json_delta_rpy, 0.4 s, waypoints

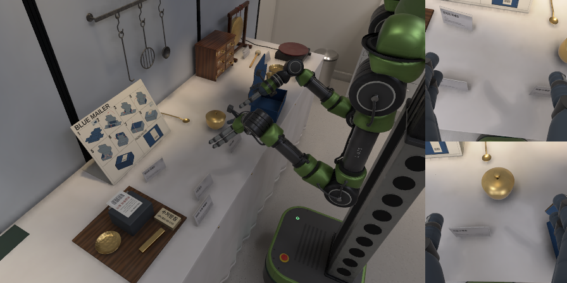R 528 -139 233, 72 1 -69, 1 -100 -1, 126, tips 0 -75 145, 12 74 146, -12 73 147. L 529 140 232, 72 0 -70, 0 -100 0, 126, tips 0 75 146, 12 -74 146, -12 -74 147. Base. Camera 164 972 1006, 33 -67 -67, -89 -45 1

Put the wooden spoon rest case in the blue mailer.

{"right": {"position": {"x": 0.0, "y": -0.2, "z": -0.1}, "thumb": {"thumb_x": 0.0, "thumb_y": -0.2, "thumb_z": -0.1}, "index": {"index_x": 0.0, "index_y": -0.6, "index_z": -0.4}, "middle": {"middle_x": 0.0, "middle_y": 0.4, "middle_z": -0.1}}, "left": {"position": {"x": 0.0, "y": -0.2, "z": 0.0}, "thumb": {"thumb_x": 0.0, "thumb_y": 0.1, "thumb_z": 0.0}, "index": {"index_x": 0.0, "index_y": 0.6, "index_z": -0.5}, "middle": {"middle_x": 0.0, "middle_y": 0.2, "middle_z": 0.5}}, "base": {"forward": 17.8, "left": 129.5, "turn_left": -0.7}}
